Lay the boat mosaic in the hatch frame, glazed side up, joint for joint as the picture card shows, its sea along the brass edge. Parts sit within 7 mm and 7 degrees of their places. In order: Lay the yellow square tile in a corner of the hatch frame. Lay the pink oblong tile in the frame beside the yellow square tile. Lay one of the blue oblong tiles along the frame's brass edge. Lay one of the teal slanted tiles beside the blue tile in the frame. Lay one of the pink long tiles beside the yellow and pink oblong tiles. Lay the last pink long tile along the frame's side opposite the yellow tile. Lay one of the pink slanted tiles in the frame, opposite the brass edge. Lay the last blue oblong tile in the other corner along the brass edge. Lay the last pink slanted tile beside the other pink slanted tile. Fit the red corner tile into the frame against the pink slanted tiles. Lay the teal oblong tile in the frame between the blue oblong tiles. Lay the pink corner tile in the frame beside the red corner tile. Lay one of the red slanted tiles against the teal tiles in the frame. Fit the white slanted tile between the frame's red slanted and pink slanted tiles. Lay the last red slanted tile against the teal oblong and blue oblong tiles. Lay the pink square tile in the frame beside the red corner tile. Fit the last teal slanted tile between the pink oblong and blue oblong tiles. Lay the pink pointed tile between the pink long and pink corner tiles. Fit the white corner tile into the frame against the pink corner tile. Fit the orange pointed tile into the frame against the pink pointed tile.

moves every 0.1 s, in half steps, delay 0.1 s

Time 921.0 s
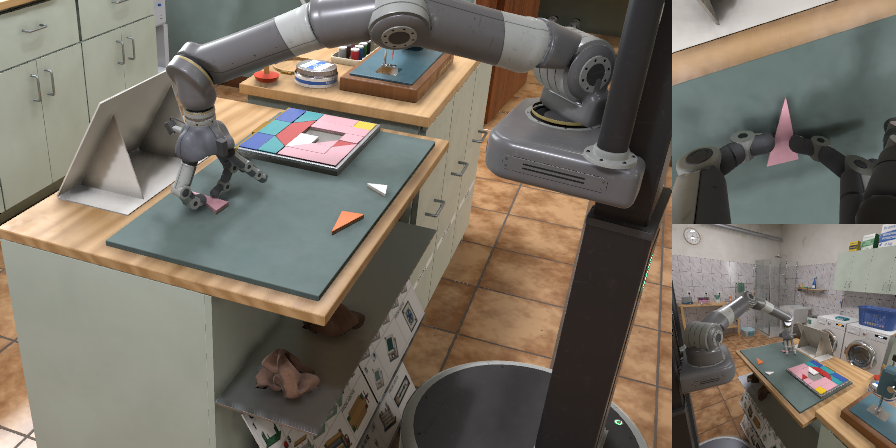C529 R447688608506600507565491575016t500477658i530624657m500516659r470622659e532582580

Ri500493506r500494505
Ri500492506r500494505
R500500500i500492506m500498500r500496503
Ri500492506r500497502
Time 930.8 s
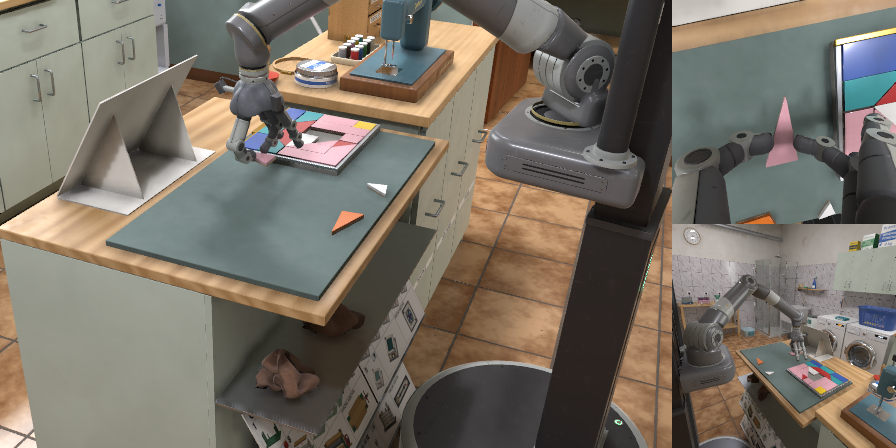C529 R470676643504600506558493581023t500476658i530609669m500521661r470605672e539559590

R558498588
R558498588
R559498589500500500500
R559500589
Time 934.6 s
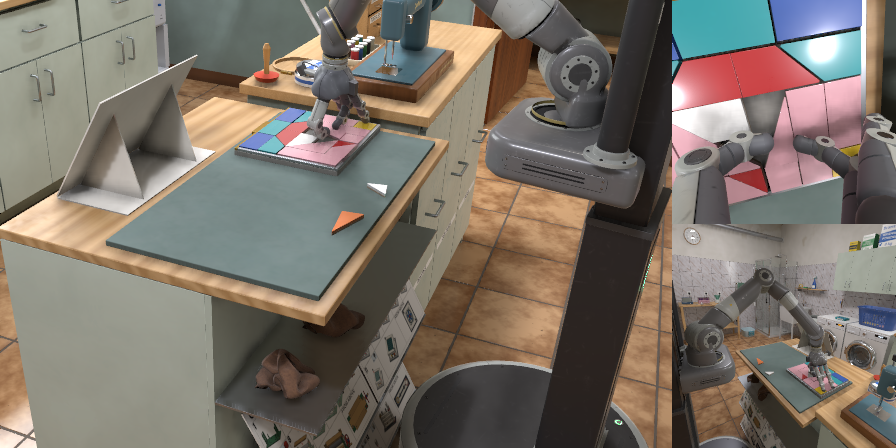C529 R509684700499599513558490581023t500476658i530609669m500521660r470610669e543551624

Rt500499500m500501500
Rt500498500m500502500
Rt500496500i500500501m500504500r500499501
Ri500498502m500504500
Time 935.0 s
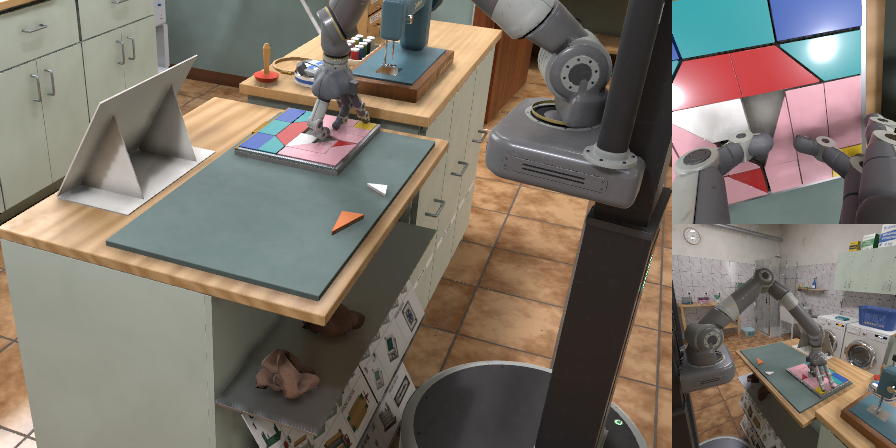C529 R509684700499599513558490581025t500475658i530609669m500522660r470610669e543551624

Ri500499501r500501500
Rr500502499
R500500500i500501499r500501500
R500494500r500499500
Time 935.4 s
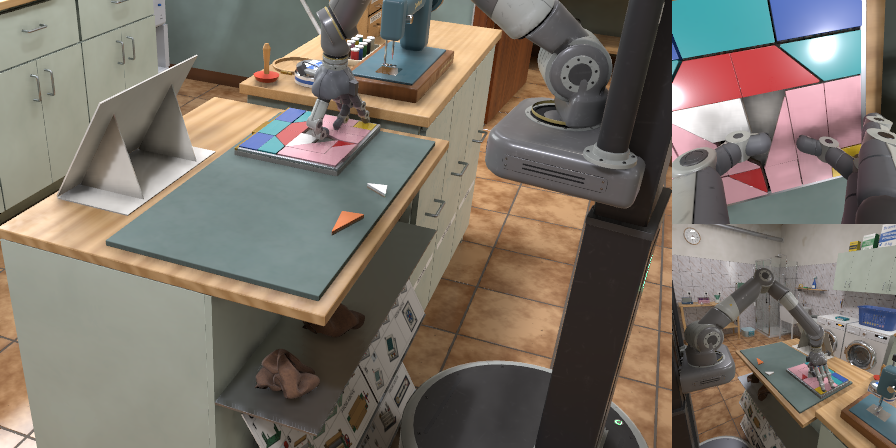C529 R509684700499599513558490581031t500472658i530609670m500525660r470611668e543551624

R502488499
R506480486500502500500i500507495r500505496
R512474470500506500500i500510493r500512491
R520472448497508499500i500517487r500512491
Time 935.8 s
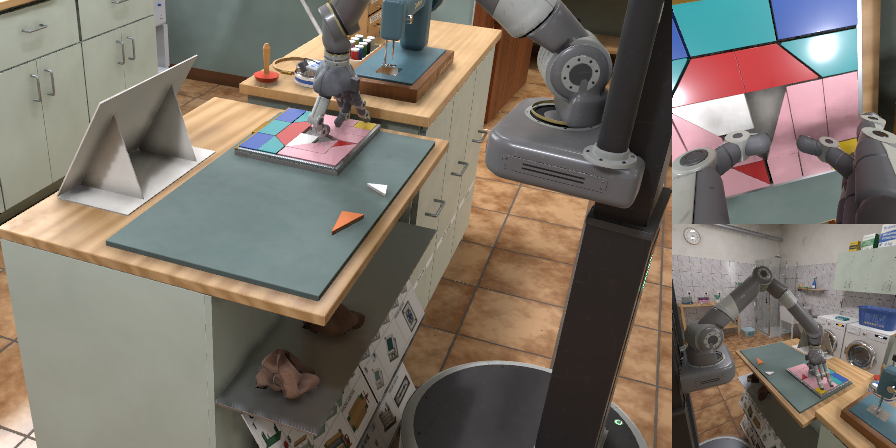C529 R510681698499599513559490580031t500471658i530607671m500526660r470607671e544549622

R529474431496508497500t500501500i500513490r500516487
R535482416496510497500i500508494
R539490406495512498500i500505496r500511491
R539496401495514498500i500505495r500505496
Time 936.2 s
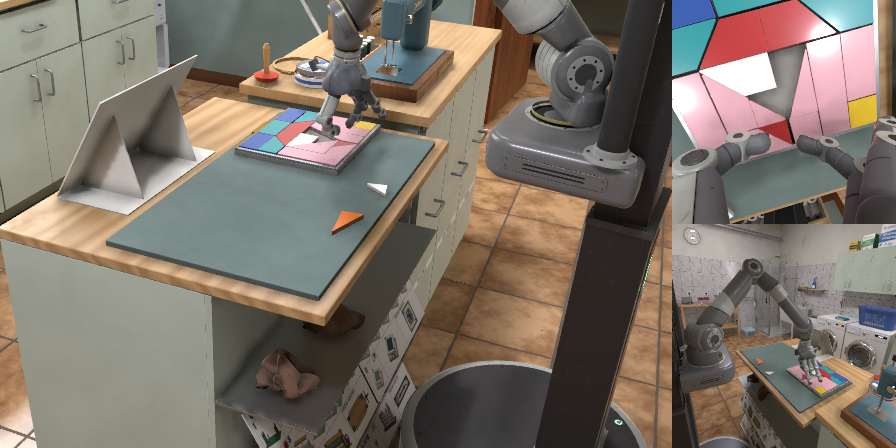C529 R516676681500599511565491576031t500472658i530620661m500526660r470620661e551541612

R540500403495514498500r500504496e530476439
R539502401495512498500i500504497r500502498e534478441
R539502401495512498500
R542504402495512498500
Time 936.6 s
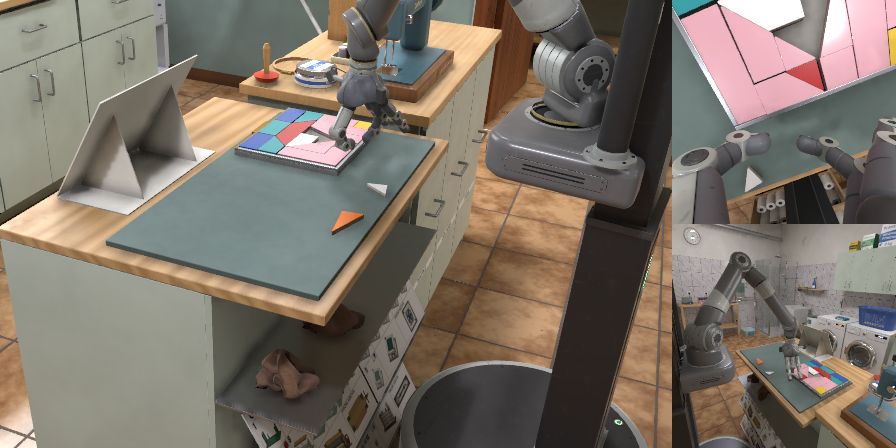C529 R525676659501600507572494569030t500472658i530622659m500526660r470624657e559535599

R541508405495512498500i500502498
R535516412496510497500
R531522425496510497500
R524526444495508498500
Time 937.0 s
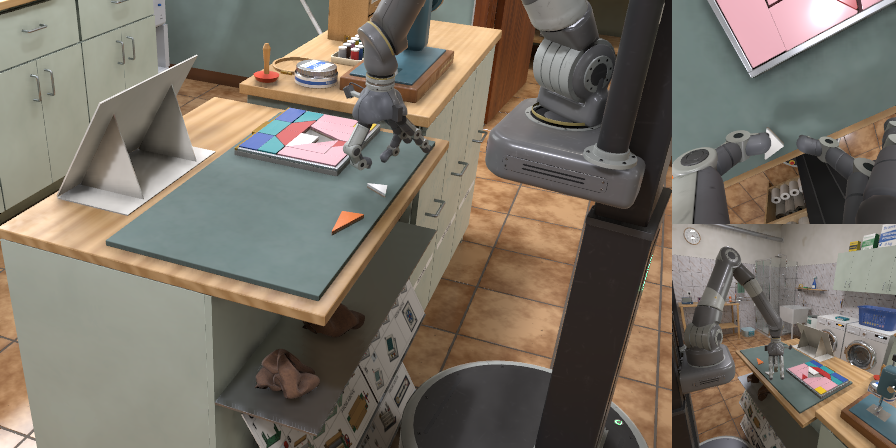C529 R534679639503600505578495563030t500472658i530625657m500526660r470625657e567531589

R516526464
R508516480497502499500
hold
R500498500500500500500
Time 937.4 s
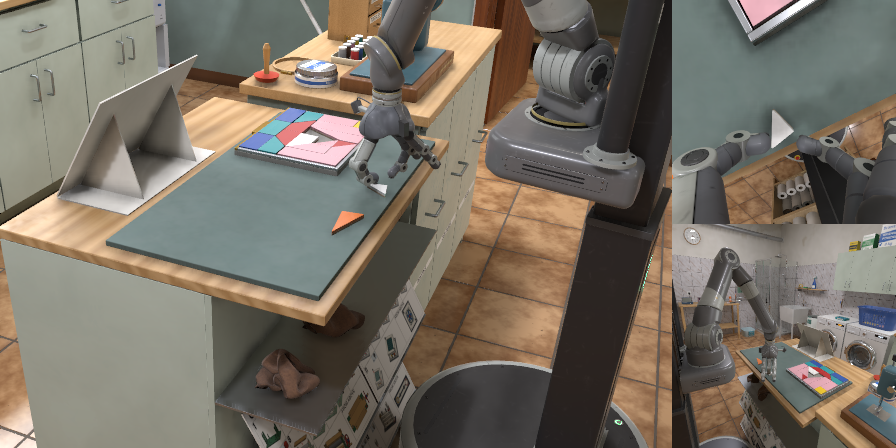C529 R537683632504600503580496560030t500472658i530625657m500526660r470625657e567532586

hold
hold
R498514501
R496528502
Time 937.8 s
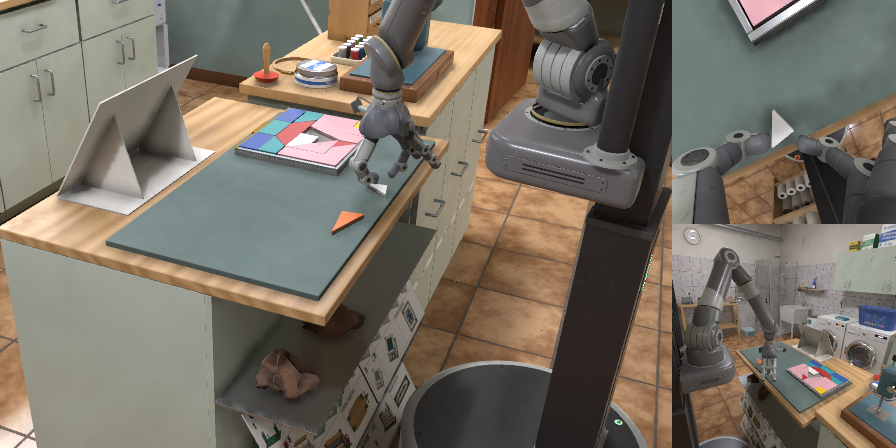C529 R536683632504600503580496560030t500472658i530625657m500526660r470625657e567531586

R498526501
R500514500
R503506501
hold
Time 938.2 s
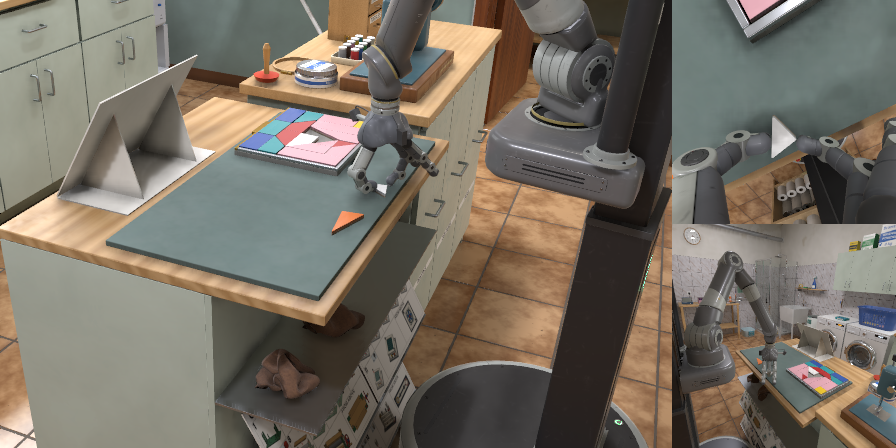C529 R536688632504600503580495560030t500472658i530625657m500526660r470625657e563534587

R500500500
hold
Rt500504500m500495500
Rt500508500m500492500
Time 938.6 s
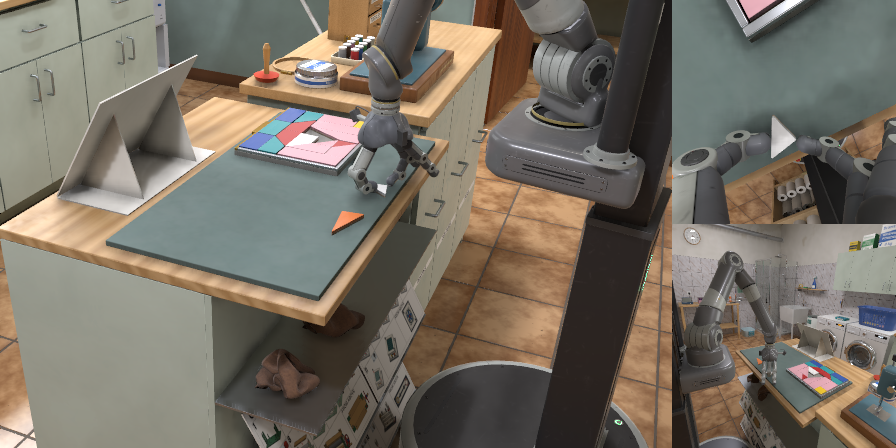C529 R536688632504600503580495560030t500472658i530625657m500526660r470625657e563534588

Rt500501500i500497503m500497499r500497502
Rt500500499i500493506r500494505
Rm500499498r500493506
Rt500502499m500498499r500494505
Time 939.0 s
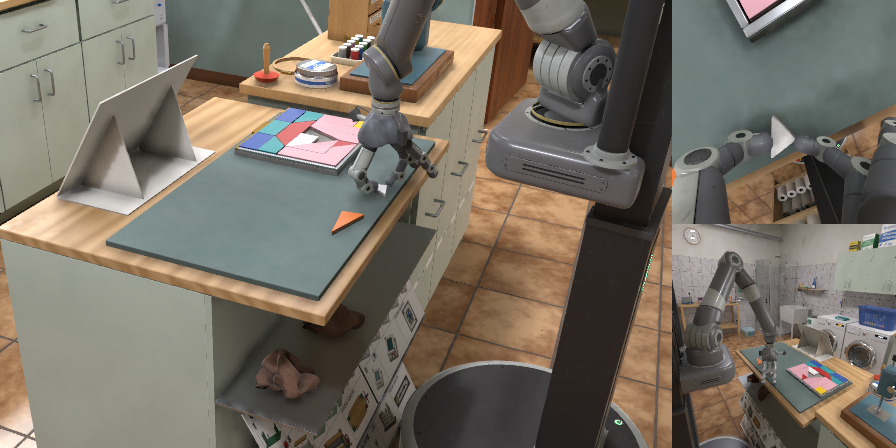C529 R536688632504600503580495560025t500474658i530621660m500522660r470621660e563534588

Ri500496503r500494504
R500498500i500495503r500496503
Rr500497502
R500496500i500497502
R500496500
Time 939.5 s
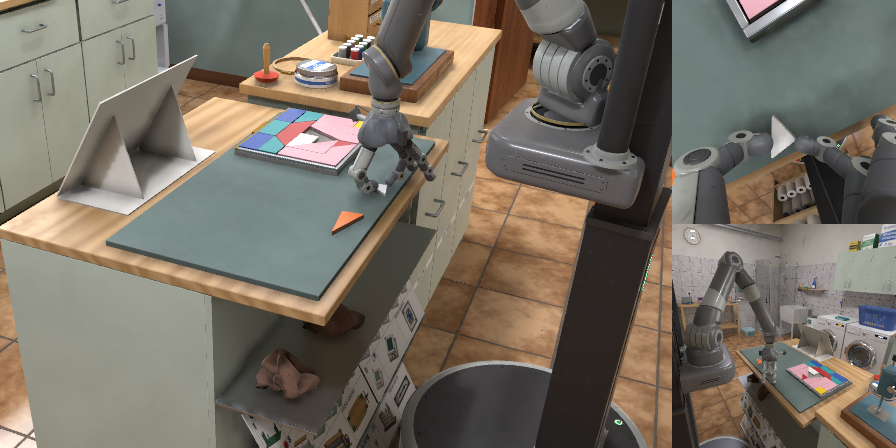C529 R536688632504600503580495560025t500475658i530614665m500523660r470614665e563534588

R500496500
R499492503500498500500
R493476512500492500500
R485460525500482500500
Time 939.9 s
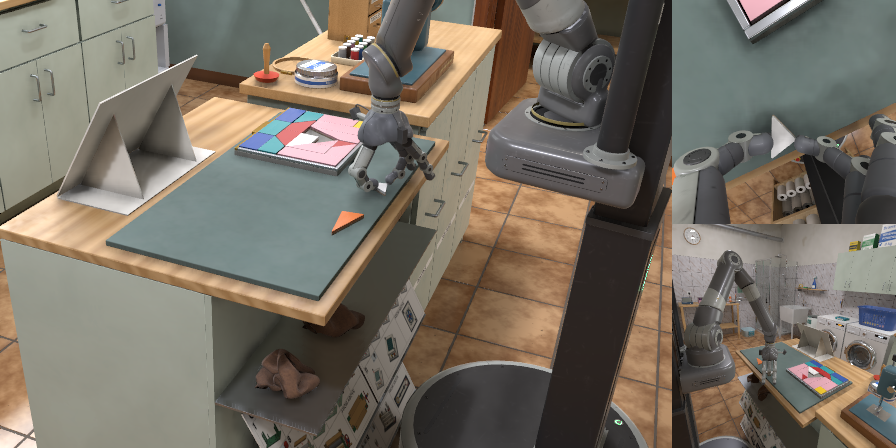C529 R536687632504600503580495560025t500475658i530613666m500523660r470613666e564534587

R476458543500472500500
R469464559500462500500
R460476573500454500500
R456486579500448500500
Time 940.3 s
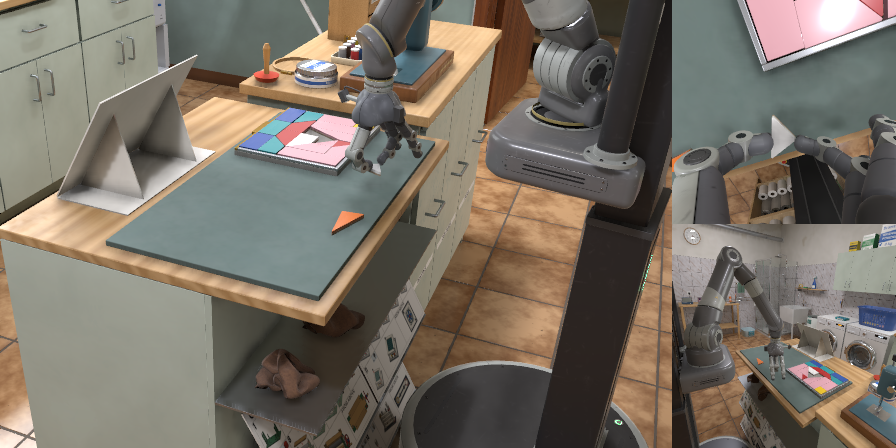C529 R531678641503600503565496576025t500475658i530613666m500523660r470613666e567530592

R455494582500446500500
R454498584500444500500
R454498584500444500500
R453500582501446502500
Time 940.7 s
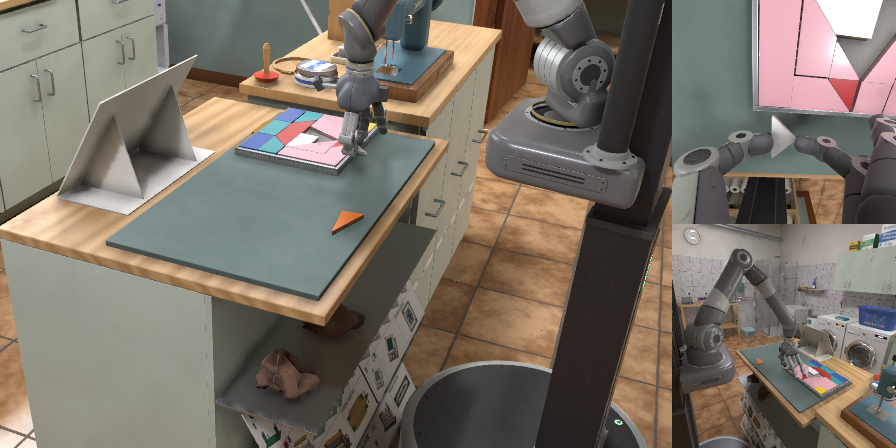C529 R521676659502600504528496596025t500475658i530613666m500523660r470613666e561533606

R453502582501446502500
R455504582501446502500
R460506573501452502500
R466510563501460502500
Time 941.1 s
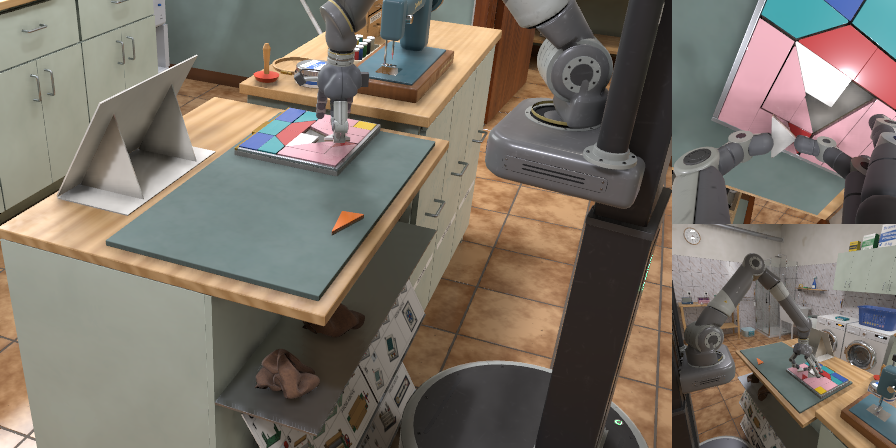C529 R510677678500600504486496599025t500475658i530613666m500523660r470613666e555538621

R474512548501468502500
R483512533501478502500
R492508515
R497502504500498500500
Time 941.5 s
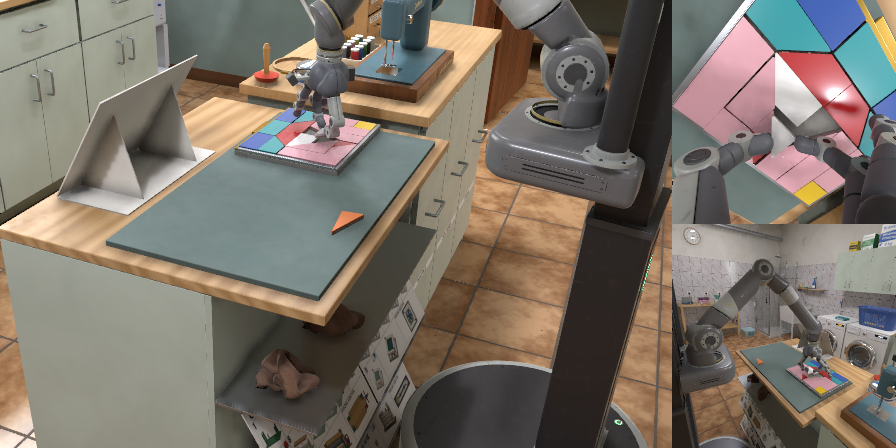C529 R504679689499600504461496592025t500475658i530613666m500523660r470613666e552543630

hold
hold
R500504500502500499500
R499508498504500498500
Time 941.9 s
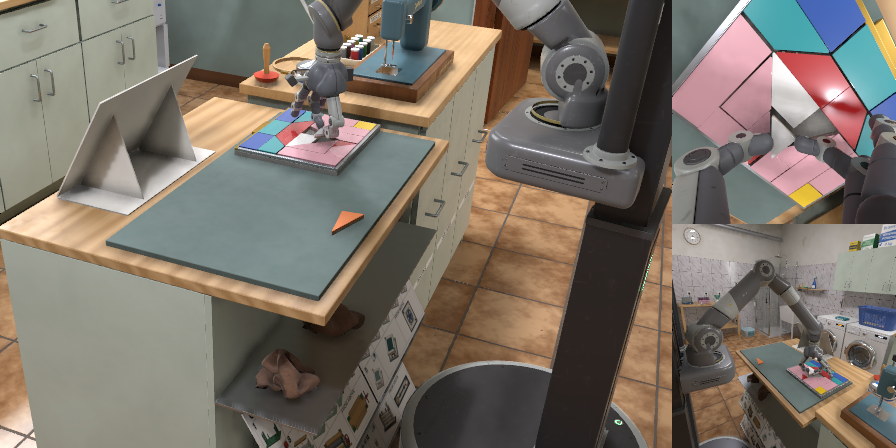C529 R504680689499600504460496592025t500475658i530613666m500523660r470613666e552543631

R499512498
R500512500
R501512502
R500512500
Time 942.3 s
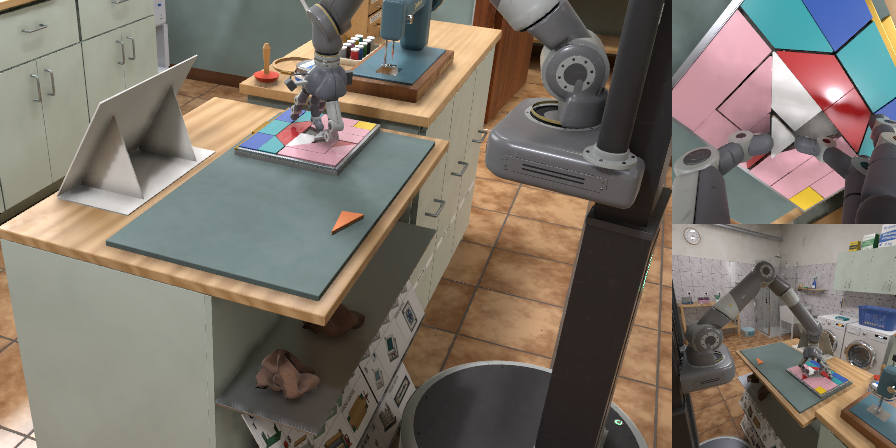C529 R504682689500600506460495592025t500475658i530613666m500523660r470613666e550545630

R498508496
R497502495
R497500495
hold
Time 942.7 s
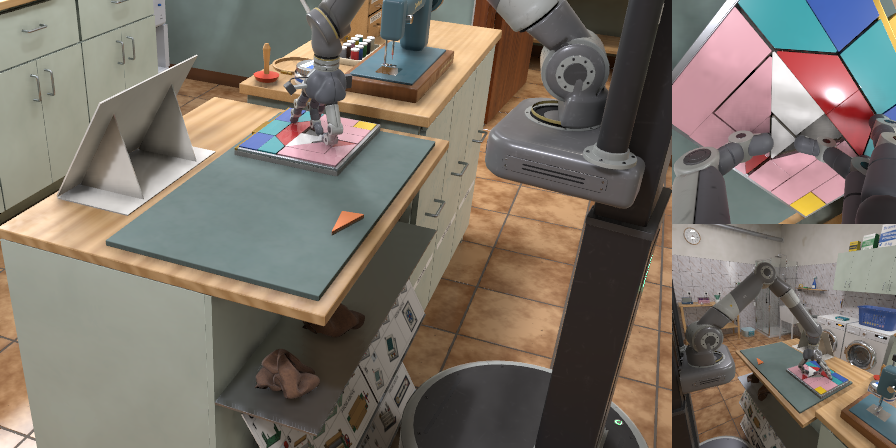C529 R504684689500600505460495592025t500475658i530613666m500523660r470613666e549546630

R500500500499500498500
hold
hold
hold
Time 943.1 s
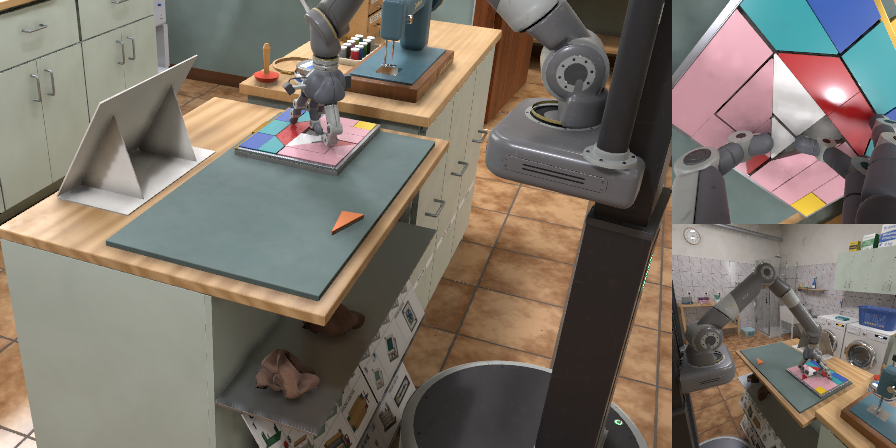C529 R503684688500600505460495592025t500475658i530613666m500523660r470613666e549546630

Rt500501500m500499500
Rt500499500m500501500
Rt500497500m500502500
Rm500503500
hold
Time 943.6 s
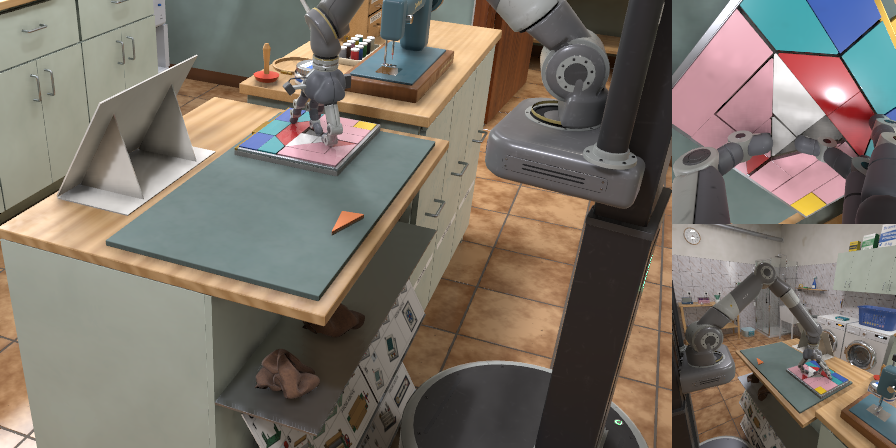C529 R504684688500600505460495592027t500474658i530613666m500524660r470613666e549546630

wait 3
R500498500
R501492497
R504482485500498500500i500503498r500503498
R504472467501494502500i500507495r500507495
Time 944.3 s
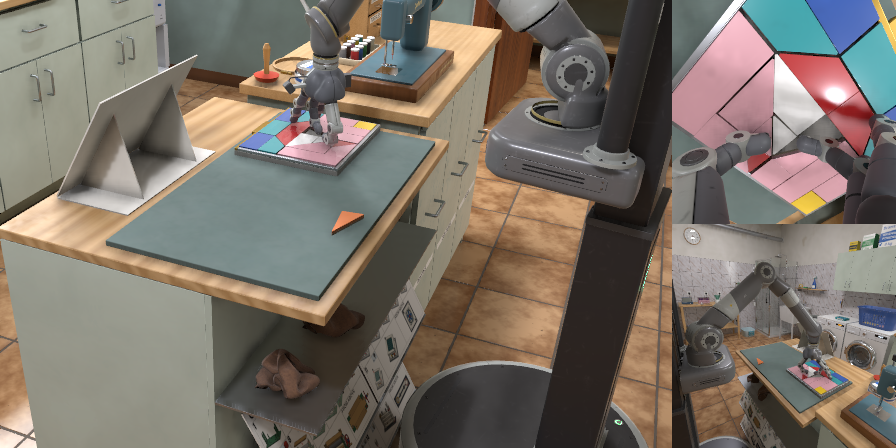C529 R504683688500600505460495592030t500472658i530613666m500526660r470613666e549546630

R506470444501488502500i500509493r500509493
R508476425500484500500i500508494r500508494
R512484410500482500500i500505496r500505496
R514490400500480500500i500503498e527468445
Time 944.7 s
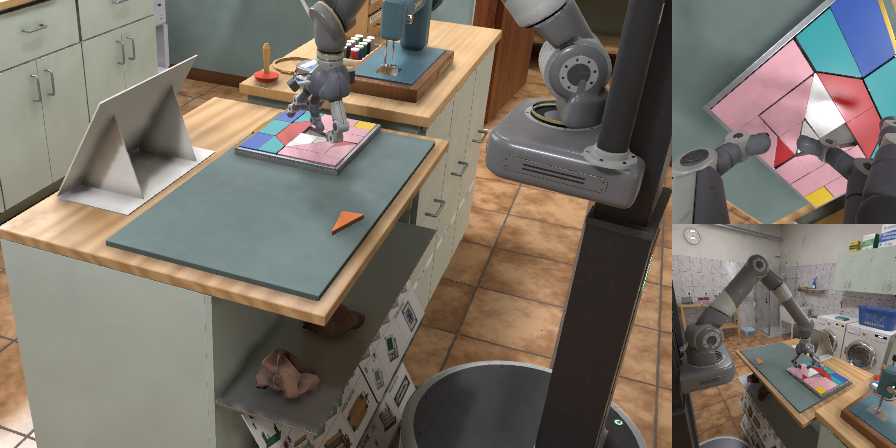C529 R505677674498600506451494587031t500472658i530623659m500526660r470623659e555538623

R514496396502478499500r500501499e527472445
R513500394502478499500i500501499e528476453
R512500396500478500500e529478455
R512500396499478503500
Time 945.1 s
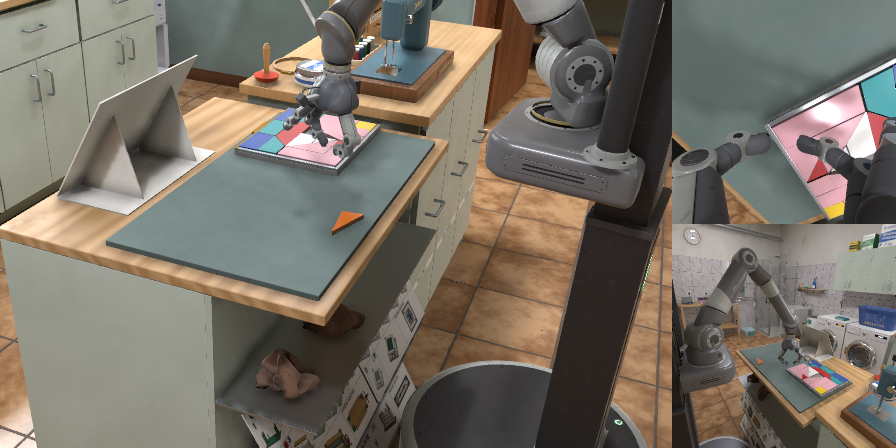C529 R508676651497600507437493578031t500472658i530624657m500526660r470624657e562532612

R514500396499478503500
R514500396500478500500
R513500394500478500500
R513500394500478500500
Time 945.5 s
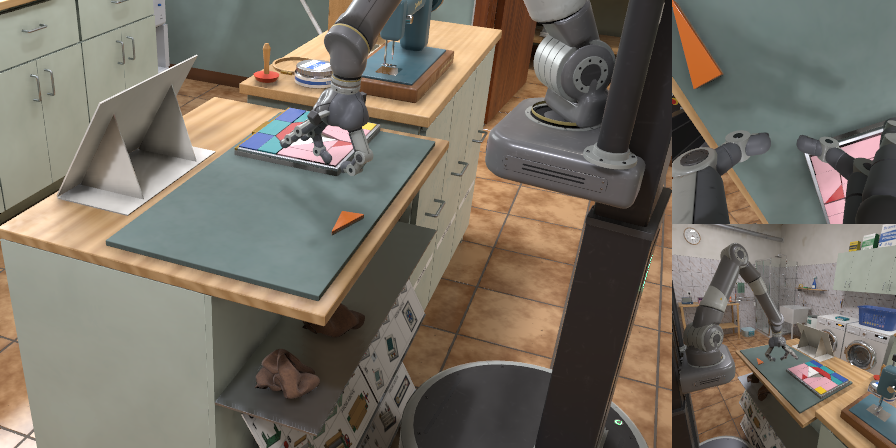C529 R511676628494600506425492566031t500472658i530625657m500526660r470624657e568528602

R514504396498478501500
R513510398498478501500
R511516408500482500500
R510522420501484502500
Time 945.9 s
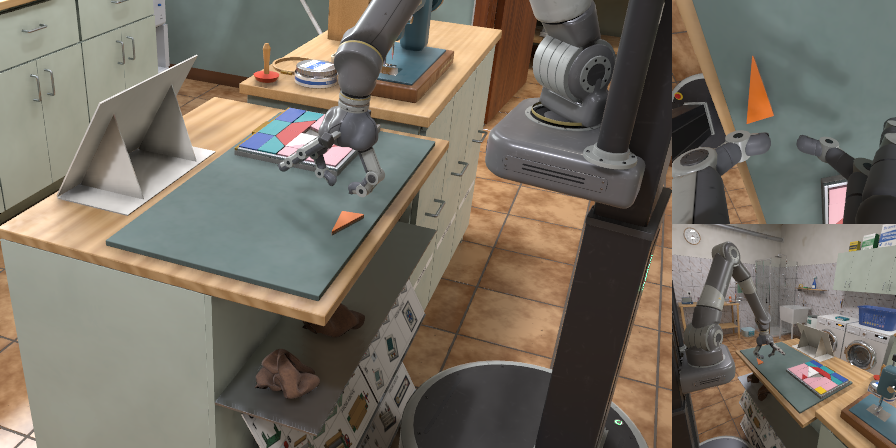C529 R514678604493600505415491552031t500472658i530625657m500526660r470625657e573526594

R508526438498488501500
R505526460498492501500
R502516481498494501500
hold
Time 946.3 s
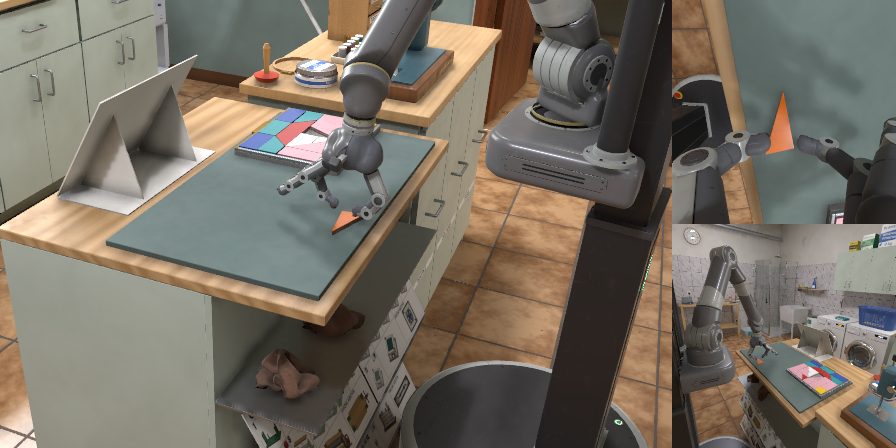C529 R515683592491600505411490545031t500472658i530625657m500526660r470625657e572529587

hold
R500500500
R500502500
R501512502
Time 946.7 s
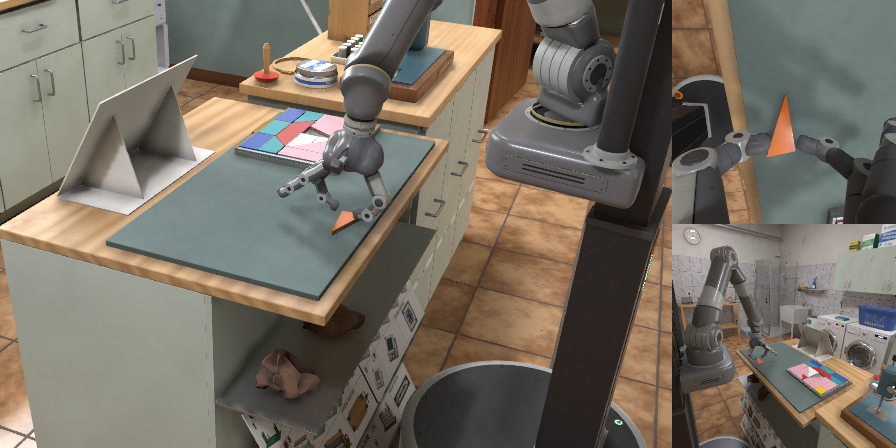C529 R516683592491600504411490544031t500472658i530625657m500526660r470625657e571529587

R501524502
R498524501
R500516500
hold
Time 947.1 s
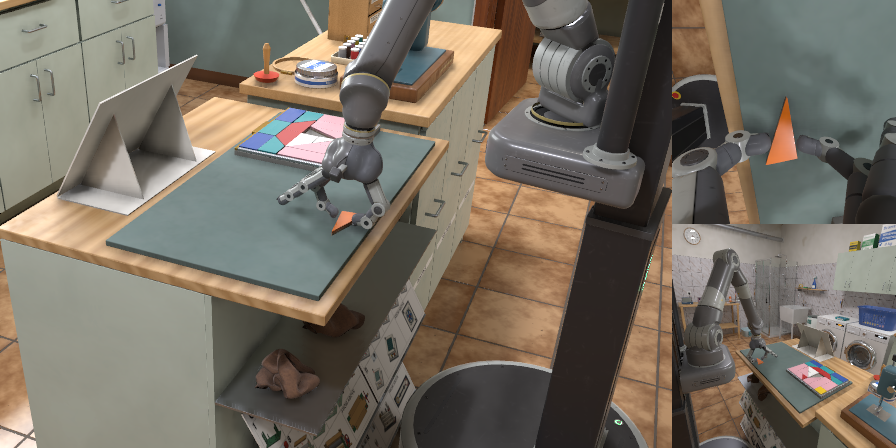C529 R515688592492600504411491545031t500472658i530625657m500526660r470625657e568531587

hold
R500500500
hold
Rt500504500m500496500
Rt500512500m500489500
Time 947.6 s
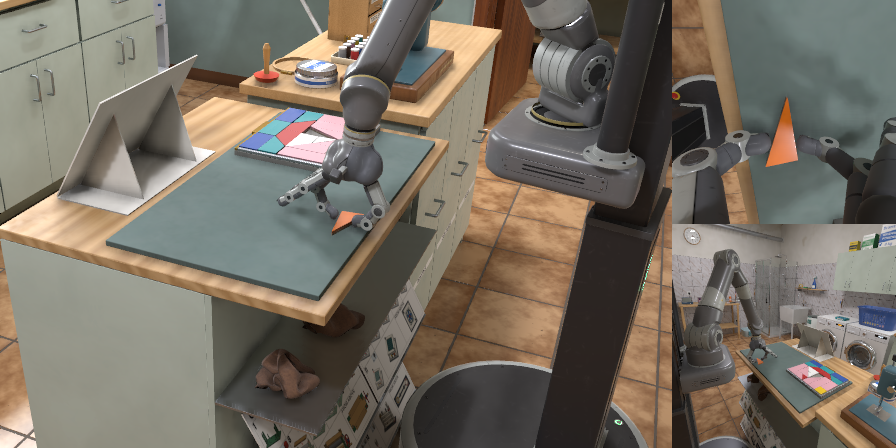C529 R516688592491600504411490545031t500472658i530625657m500526660r470625657e567531587

Rt500502500i500499501m500497499r500498501
Rt500501500i500500499m500498500r500500499
Rt500499498i500499501m500496497r500499500
Rt500501498i500495504m500494497r500496503
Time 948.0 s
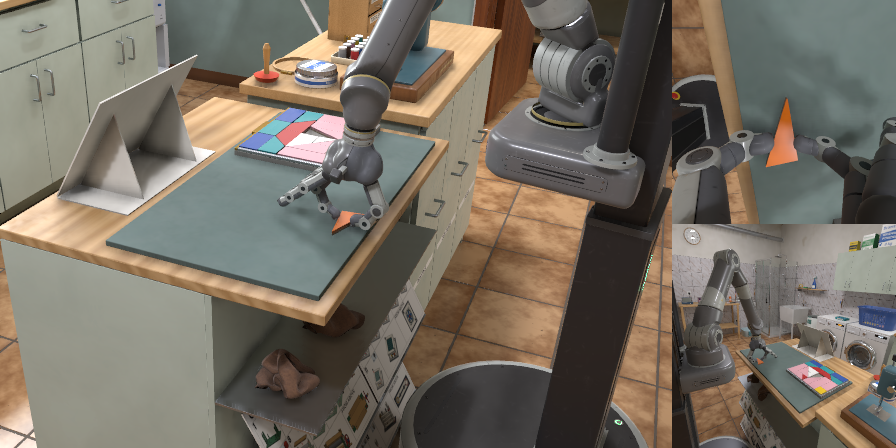C529 R516688592491600504411490544023t500476658i530624658m500522660r470623658e567531587

Ri500493506r500495504
Rt500503499i500493506m500495498r500494505
Ri500492506r500493505
Ri500492506r500493505
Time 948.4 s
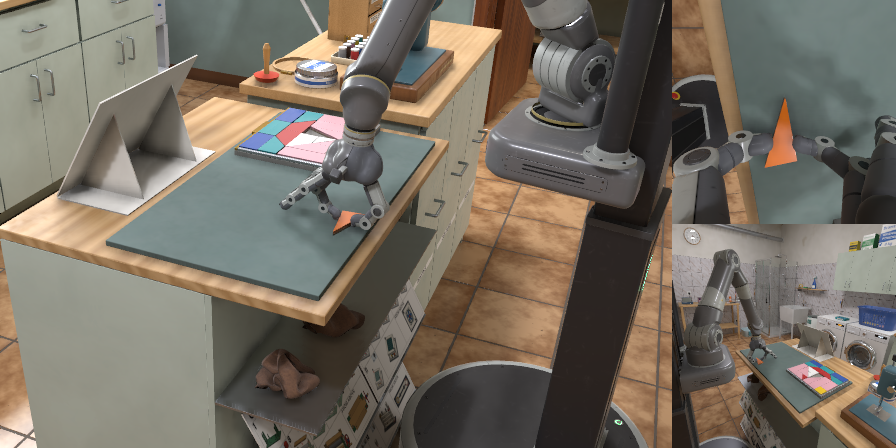C529 R516688592491600504411490545022t500475658i530618663m500520660r470618662e567531587

Ri500492506r500493505
Ri500492505r500494504
Rr500495504
Ri500497502r500495504
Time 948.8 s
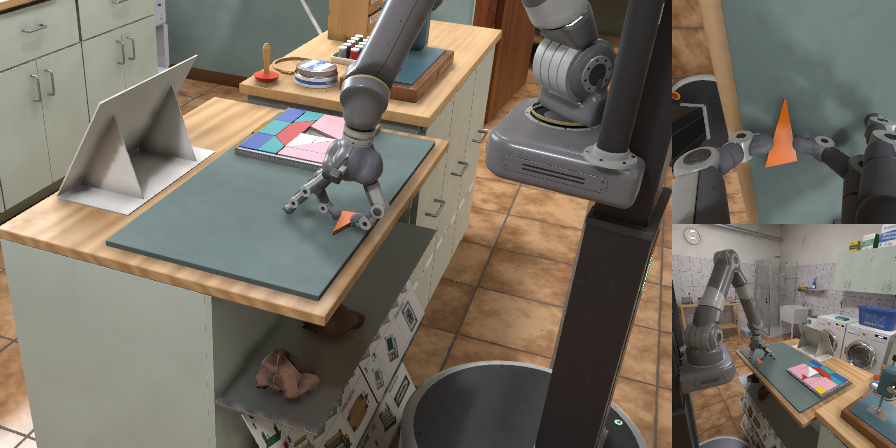C529 R516688592491600504411490544022t500475658i530608670m500520660r470610667e567531587

R500498500i500496502r500495504
R500496500r500492504
R499492503
R499474516500494500500i500497501r500495503
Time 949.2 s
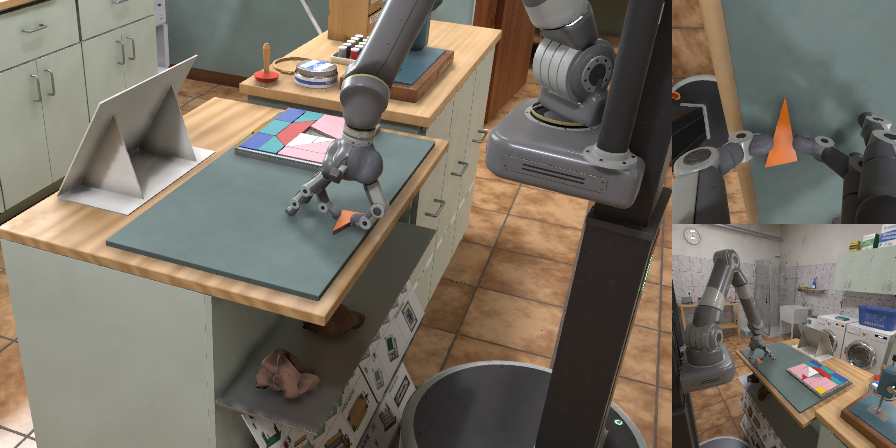C529 R516688592491600504411490544022t500475658i530603673m500520660r470603672e567531587

R496458533500488500500
R493454554500480500500
R490460571499472498500
R489474587499466498500
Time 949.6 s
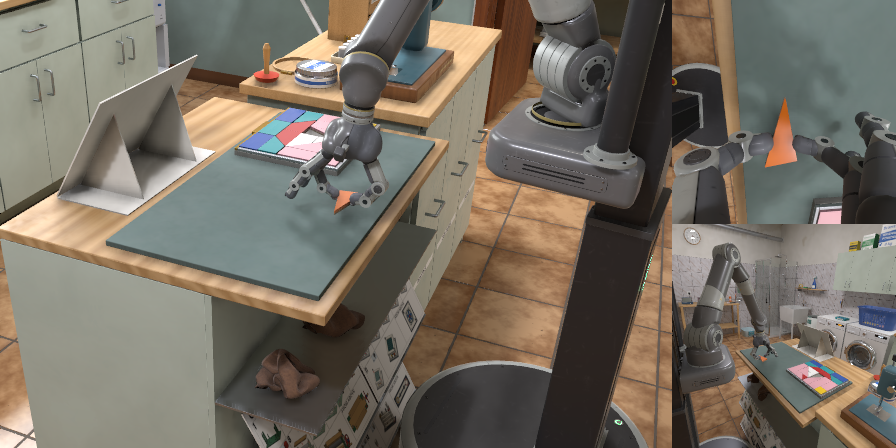C529 R514679601491600503406490533022t500475658i530600674m500520660r470600674e572527593

R485484598501462497500
R485492603501460497500
R485498603499460498500
R487500602499462498500
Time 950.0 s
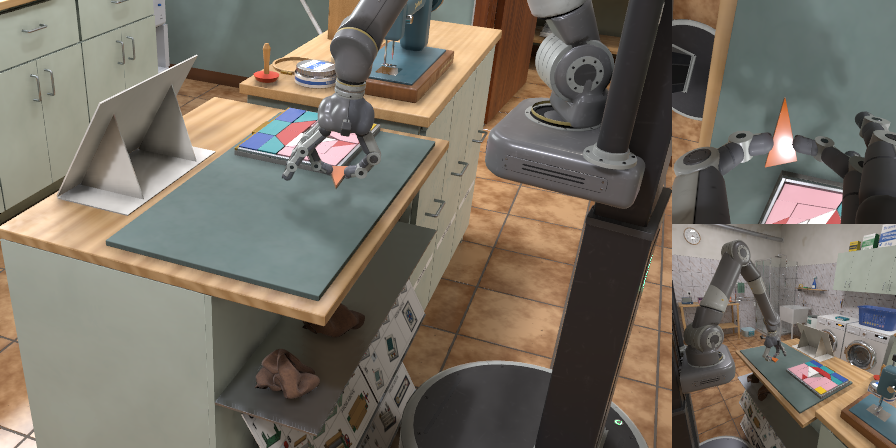C529 R511676623492600500400492504022t500475658i530600673m500520660r470600674e572525609

R487500602502462499500e487512560
R487500602502460499500e487514557
R486500600502460499500
R485500603500460500500
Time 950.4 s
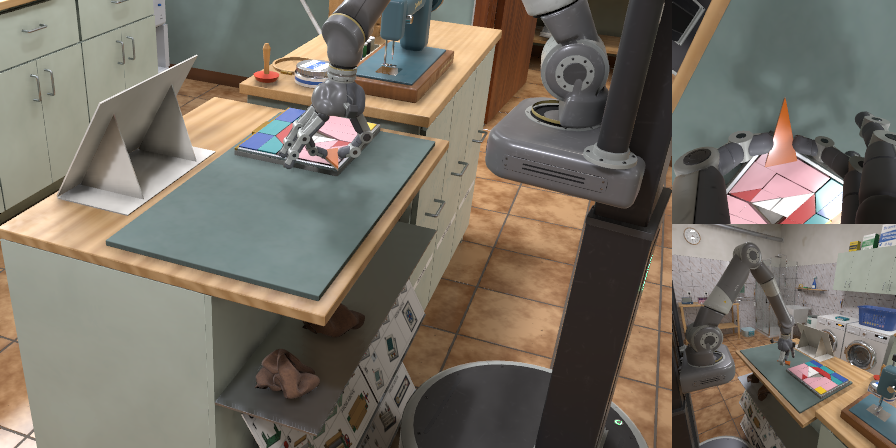C529 R508676645493600498404493474022t500475658i530600673m500520660r470600674e569528624

R485500603500460500500
R485498603502462499500
R487500602502462499500
R486502600502460499500
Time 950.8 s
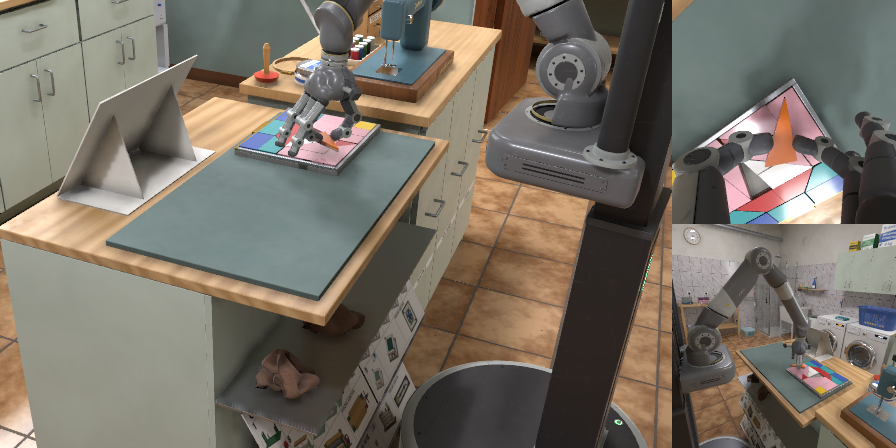C529 R505676668495600497416494446022t500475658i530600673m500520660r470600674e567533638

R486504600502460499500
R488508590502464499500
R488512577503470501500
R491512560503478501500
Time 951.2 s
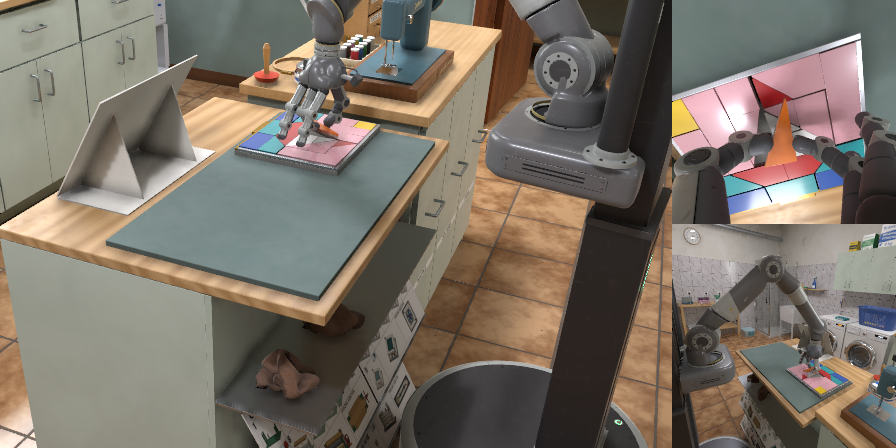C529 R502677689497600496436495424022t500475658i530600673m500520660r470600674e566540652

R495512540502486499500
R498508519500492500500
R500502504501498502500
hold
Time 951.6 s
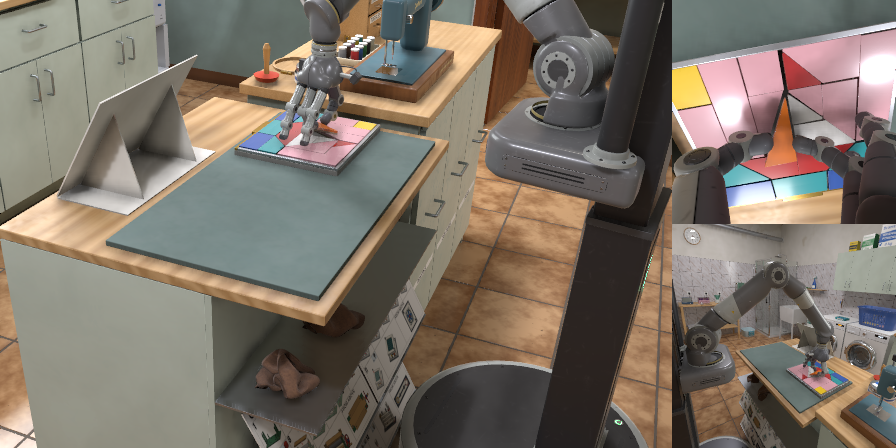C529 R501680697498600496444495418022t500475658i530600673m500520660r470600674e565545658

hold
Rt500504498i500504498m500495499r500504498
hold
R500500500i500504498r500504498
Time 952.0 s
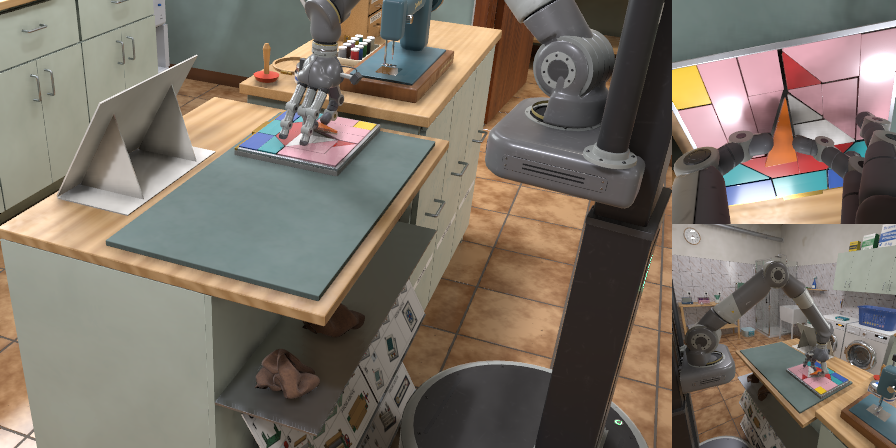C529 R501680697497600497443496418022t500475658i530602673m500520660r470601674e565545658

Ri500504498r500504498
R500500500499498498500i500504498r500504498
Ri500504498r500504498
R500500500500500500500i500504497m500495497r500504497
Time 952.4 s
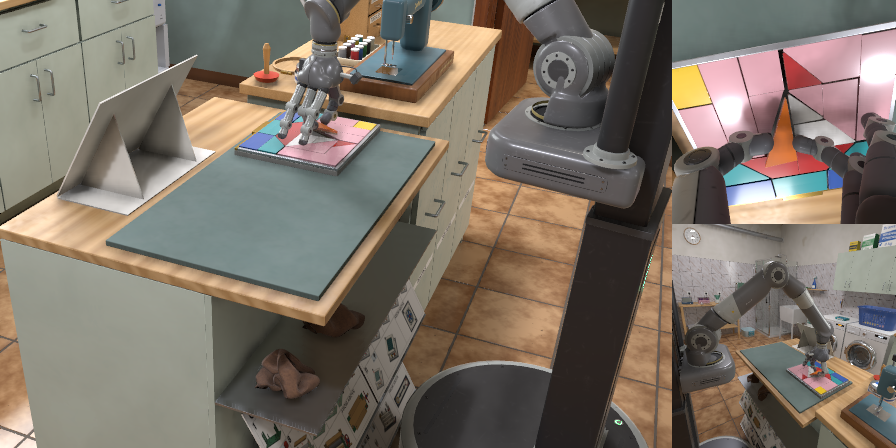C529 R501680697498600496444496417022t500475658i530607670m500521661r470607671e565545658

Ri500504497r500504497
hold
hold
R501502497496504502500
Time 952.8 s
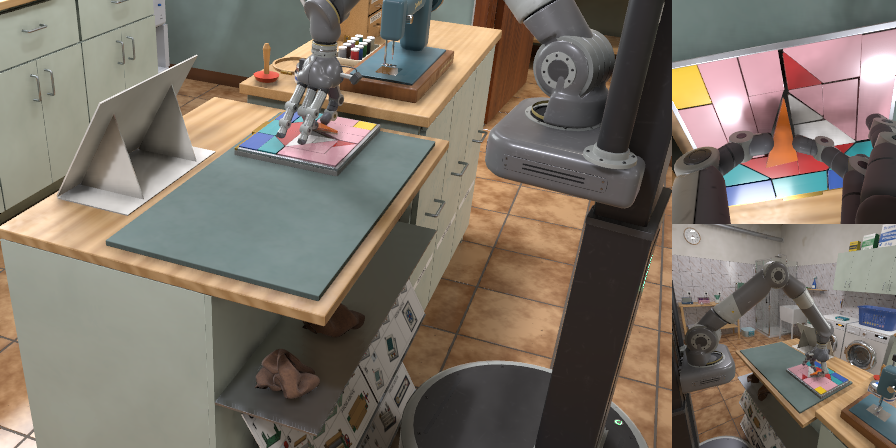C529 R501680697497600496444496417022t500476658i530611667m500520660r470611668e565545658

R501506497495508504500
R502510499
R502512499498502501500
R502514499
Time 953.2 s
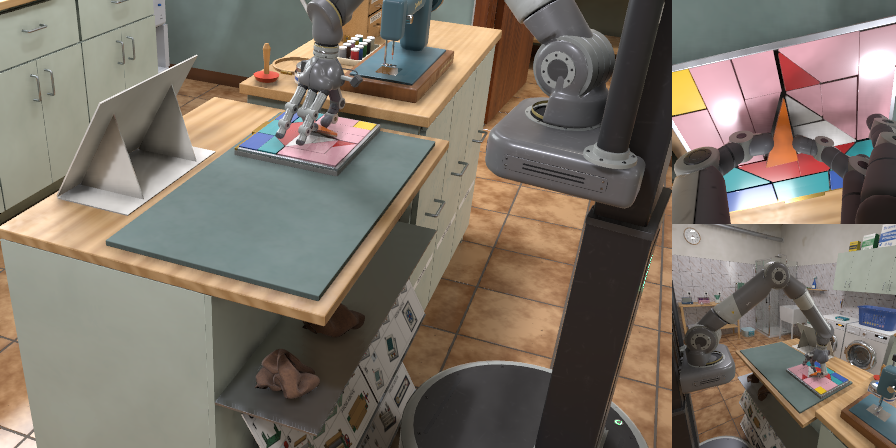C529 R501681696495600494441493420022t500476658i530611667m500520660r470611668e566546660

R501514502
R499508503
R496502502
hold
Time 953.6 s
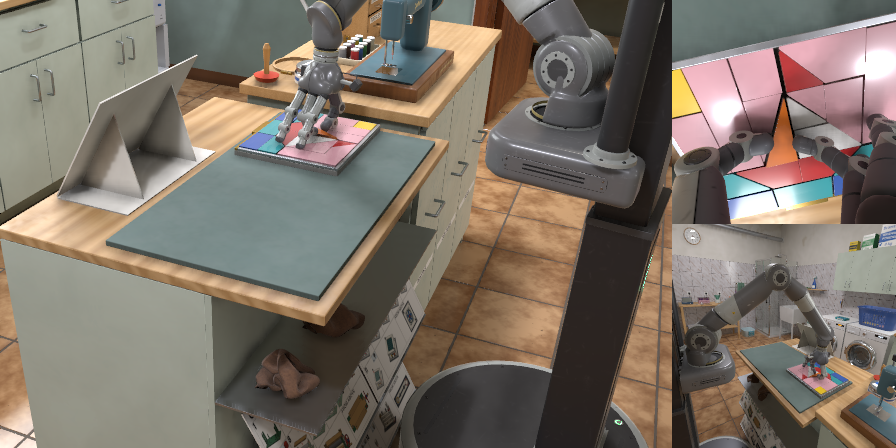C529 R501684697496600494441492420022t500476658i530611667m500520660r470611668e565547661

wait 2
Rt500502499i500502499m500497499r500502499
Rt500500499i500499500m500499500r500499500
Rt500498500i500499500m500502500r500499500
Rt500497500m500503500
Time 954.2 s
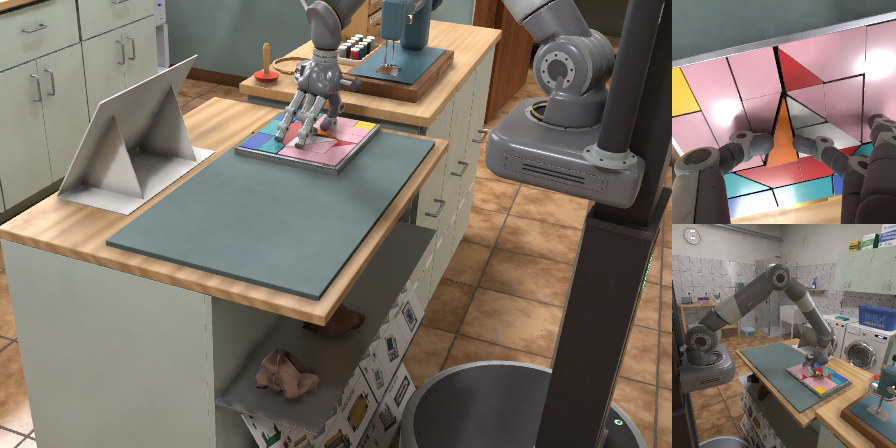C529 R501684697496600494441493420022t500476658i530612667m500521661r470612667e565547661

Rt500493501i500504498m500508500r500504498
Rt500488501i500507495m500513500r500509494
Ri500509494r500510493
Rt500490501i500509493r500507494
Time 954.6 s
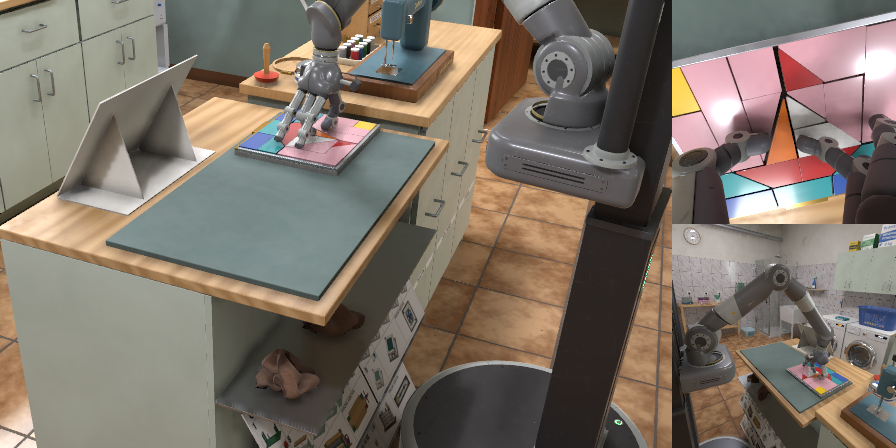C529 R501684697495600494441492420034t500470658i530614665m500527661r470616665e565547661

Ri500507495
Rt500495502i500505496r500505496
R501500502t500496501r500505496
R501496502r500505496
